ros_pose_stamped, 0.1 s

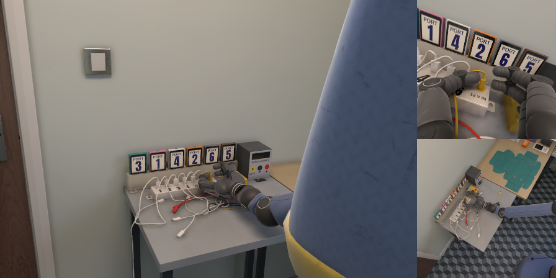R 919 -535 61, 97 -25 -3, -23 -94 26, 20, tips 0 -23 157, 15 20 160, -15 20 160. Base. Camera 47 349 602, 67 -67 -31, -69 -72 4
pose: {position: {x: 0.9185, y: -0.5348, z: 0.0613}, orientation: {x: 0.718, y: 0.005, z: 0.673, w: 0.179}}
gripper: {position: 0.0204}
thumb: {thumb_x: 0.0000, thumb_y: -0.0228, thumb_z: 0.1573}
index: {index_x: 0.0152, index_y: 0.0203, index_z: 0.1595}
middle: {middle_x: -0.0152, middle_y: 0.0199, middle_z: 0.1596}
base: {forward: 0.0000, left: 0.0000, turn_left: 0.000}

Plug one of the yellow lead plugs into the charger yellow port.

pose: {position: {x: 0.9198, y: -0.5324, z: 0.0613}, orientation: {x: 0.717, y: 0.004, z: 0.673, w: 0.179}}
gripper: {position: 0.0227}
thumb: {thumb_x: 0.0000, thumb_y: -0.0231, thumb_z: 0.1588}
index: {index_x: 0.0152, index_y: 0.0204, index_z: 0.1599}
middle: {middle_x: -0.0152, middle_y: 0.0188, middle_z: 0.1592}
